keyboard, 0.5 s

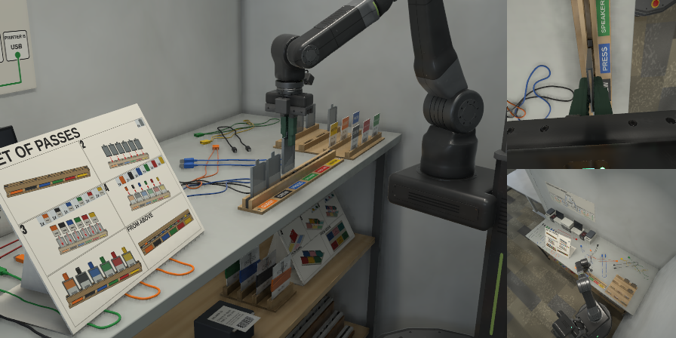R 87 391 1448, 0 100 0, 86 0 -52, 6. Base. Camera 1413, 0 31 95, 100 0 0

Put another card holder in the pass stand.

> f26 k1 x6
